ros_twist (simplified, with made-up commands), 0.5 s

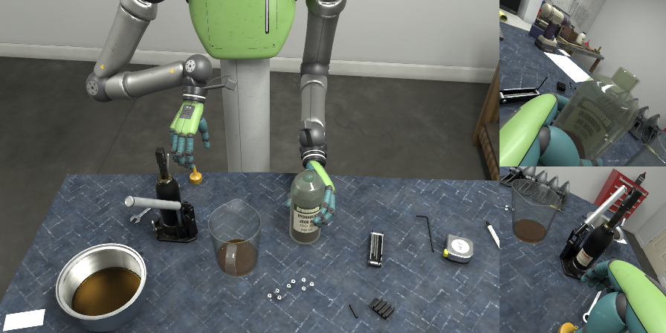R 323 -123 118, 13 12 -99, 91 -41 7, 80, tips 15 0 125, 21 94 126, 4 94 125, -12 95 122, -27 92 108. L 509 142 97, 73 -59 -35, -64 -77 -4, 66, tips 19 -9 124, 20 -92 126, 4 -88 125, -13 -92 122, -28 -91 109. Camera 1311 42 1006, -73 -2 -69, -1 100 -2

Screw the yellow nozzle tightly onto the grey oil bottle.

right_twist: {linear: {x: -0.026, y: -0.040, z: -0.022}, angular: {x: -0.23, y: 0.22, z: 0.20}}
right_gripper: {position: 0.080}
right_thumb: {thumb_x: 0.000, thumb_y: 0.000, thumb_z: 0.000}
right_index: {index_x: 0.000, index_y: 0.000, index_z: 0.000}
right_middle: {middle_x: 0.000, middle_y: 0.000, middle_z: 0.000}
right_ring: {ring_x: 0.000, ring_y: 0.000, ring_z: 0.000}
right_little: {little_x: 0.000, little_y: 0.000, little_z: 0.000}
left_twist: {linear: {x: 0.000, y: 0.000, z: 0.000}, angular: {x: 0.00, y: 0.00, z: 0.00}}
left_gripper: {position: 0.051}
left_thumb: {thumb_x: 0.000, thumb_y: 0.000, thumb_z: 0.000}
left_index: {index_x: 0.000, index_y: 0.000, index_z: 0.000}
left_middle: {middle_x: 0.000, middle_y: 0.000, middle_z: 0.000}
left_ring: {ring_x: 0.000, ring_y: 0.000, ring_z: 0.000}
left_little: {little_x: 0.000, little_y: 0.000, little_z: 0.000}
